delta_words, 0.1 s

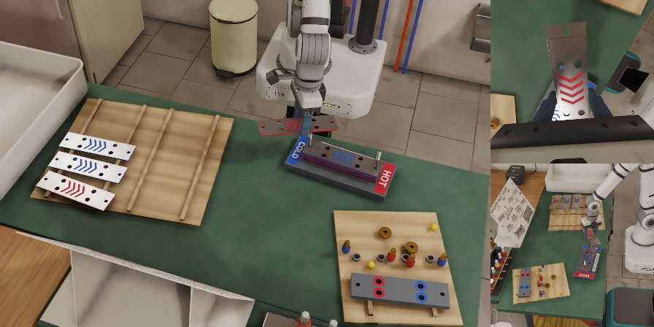R 139 1024 1084, -5 100 -3, -18 2 98, 54. Base. Camera 1156, 0 74 68, 100 0 0

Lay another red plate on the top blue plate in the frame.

R right 63 up 1 near 23 tipnear 1 cw 19 tipright 1 close 14 B500500500
